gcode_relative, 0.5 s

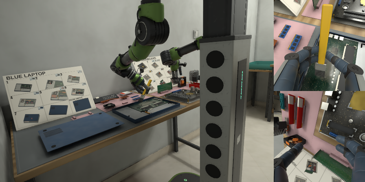R 291 -329 114, 3 -51 -86, -18 84 -50, 74, tips 0 -46 145, 12 45 147, -12 45 147. L 349 -5 82, 16 -63 -76, -99 -9 -13, 10, tips 0 20 144, 12 -7 146, -12 -7 146. Base. Camera -351 770 343, 68 -69 -24, -73 -68 -9

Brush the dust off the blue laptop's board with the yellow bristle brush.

T1 G91 G1 X0.0 Y0.0 Z0.0 A0.0 B0.0 C0.0 S74.1
T2 G91 G1 X-1.1 Y-8.9 Z-19.7 A-0.7 B0.2 C-0.5 S0.0
